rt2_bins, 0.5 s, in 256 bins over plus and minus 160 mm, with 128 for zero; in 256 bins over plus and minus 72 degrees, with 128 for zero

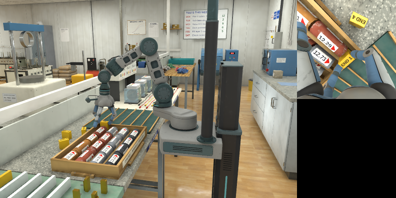R 512 11 79, 5 0 -100, 0 -100 0, 160, tips 0 -126 136, 30 0 159, 0 128 134, -30 0 159. Base. Camera -46 1262 537, 22 -94 -24, -97 -23 -1

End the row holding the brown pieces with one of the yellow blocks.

0 128 128 115 128 128 128 0 128 128 128 128 128 128 128 128 128 128 128 128 128 128 128
